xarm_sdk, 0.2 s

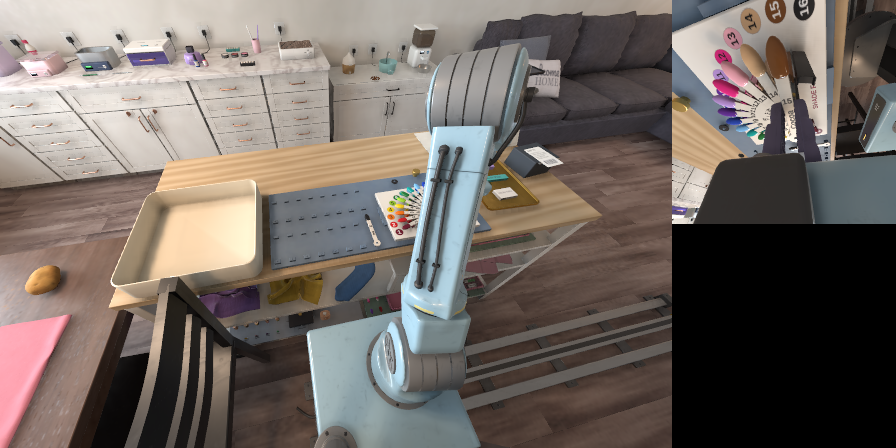R 439 -292 124, 0 0 -100, -100 5 0, 11. Camera 14 169 608, 61 -13 -78, -20 -98 0
arm.set_servo_cartesian([438.5, -292.2, 124.5, 179.8, 0.2, -92.7])
arm.set_gripper_position(125)

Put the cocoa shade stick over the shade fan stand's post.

arm.set_servo_cartesian([437.5, -292.0, 113.5, 179.8, 0.2, -92.7])
arm.set_gripper_position(0)
